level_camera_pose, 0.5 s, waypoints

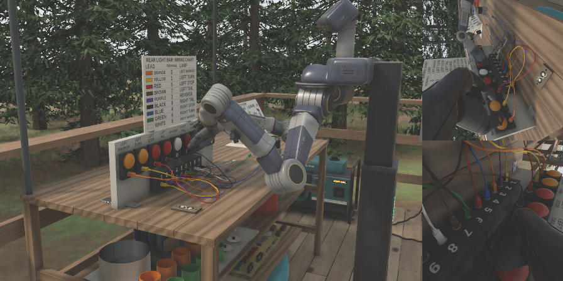R -86 422 1818, -63 60 50, -44 26 -86, 0, tips 16 37 123, 16 59 125, 7 45 63, -10 43 56, -22 42 51. L -52 270 1257, -63 71 33, -46 0 -89, 13, tips 15 -27 124, 15 -67 126, 6 -44 74, -10 -41 66, -21 -39 59. Base. Camera 556, 0 20 98, 100 0 0
R479606704437560550456526414000t500500500i500500500m500500500r500500500l500500500 L487567564437571533454500411013t500500500i500500500m500500500r500500500l500500500 B500500500

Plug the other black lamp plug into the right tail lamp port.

R478605706437559550456526414000t502526488i506472487r500499500 L487568564437571533454500411013t500500499r500500499l501501499
